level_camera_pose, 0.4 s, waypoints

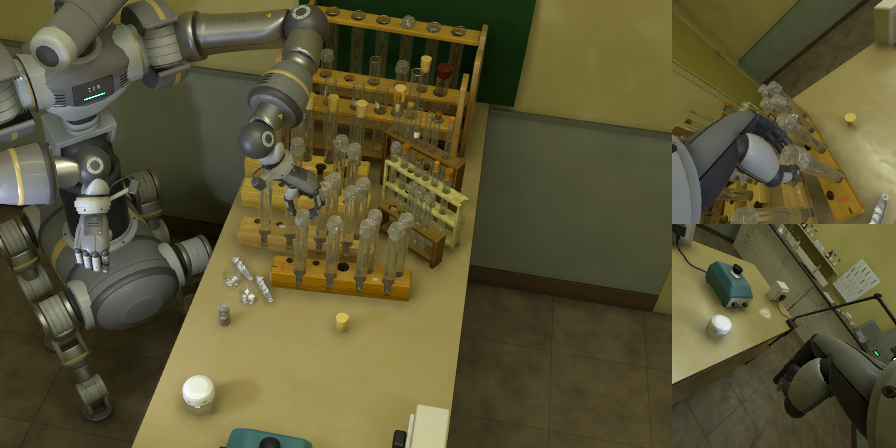R -409 1260 1146, -4 100 -8, 14 -7 -99, 0, tips 18 37 67, 15 39 104, 5 36 63, -9 34 55, -19 32 51. L -33 1277 1335, -3 100 -2, -100 -3 -2, 24, tips 12 -21 104, 19 -57 105, 5 -56 105, -8 -36 47, -18 -35 43. Camera 1501, 2 70 71, 100 -3 0
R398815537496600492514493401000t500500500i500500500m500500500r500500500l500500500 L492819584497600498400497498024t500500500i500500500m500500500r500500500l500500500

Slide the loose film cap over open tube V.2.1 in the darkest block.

R398815537496600492515493401000i499502501l500500501 L492819584497600498400497498025t500501500i500499500m500499500l501502501
